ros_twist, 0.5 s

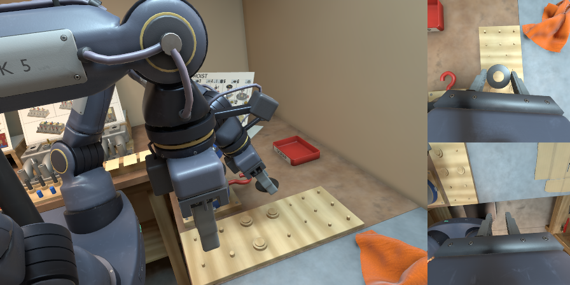R 324 -313 283, 0 0 -100, 0 -100 0, 30. L 513 -82 140, 46 -7 -88, -14 -99 0, 54. Base. Camera 300 -563 525, 18 87 -45, 95 -28 -16

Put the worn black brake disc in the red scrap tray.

right_twist: {linear: {x: 0.000, y: 0.000, z: 0.000}, angular: {x: 0.00, y: 0.00, z: 0.00}}
right_gripper: {position: 0.030}
left_twist: {linear: {x: 0.155, y: 0.168, z: 0.051}, angular: {x: 0.01, y: 0.00, z: 0.08}}
left_gripper: {position: 0.044}
cmd_vel: {linear: {x: 0.000, y: 0.000}, angular: {z: 0.000}}
